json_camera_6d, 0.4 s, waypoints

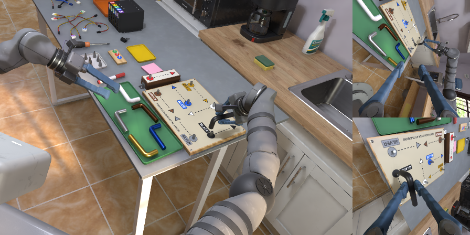R 170 -2 1125, -32 21 92, -27 -95 12, 17. L -210 -86 954, 73 44 53, 67 -28 -69, 42. Camera 841, 15 -72 -67
{"right": {"position": [0.170, -0.002, 1.125], "rotation": [-0.906, 0.213, -0.365, -0.273, -0.954, 0.121], "gripper": 0.017}, "left": {"position": [-0.210, -0.086, 0.954], "rotation": [0.156, -0.855, 0.494, 0.668, -0.278, -0.691], "gripper": 0.042}}

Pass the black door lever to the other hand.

{"right": {"position": [0.178, 0.002, 1.130], "rotation": [-0.887, 0.288, -0.362, -0.338, -0.937, 0.083], "gripper": 0.000}, "left": {"position": [-0.210, -0.086, 0.954], "rotation": [0.155, -0.856, 0.494, 0.667, -0.278, -0.692], "gripper": 0.042}}
